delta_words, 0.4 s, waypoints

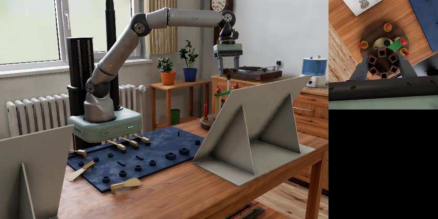R 271 197 1289, 5 98 -21, -97 0 -24, 57. Base. Camera 431, 0 26 96, 100 1 0

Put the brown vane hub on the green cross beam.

R down 9 close 10 B500500500
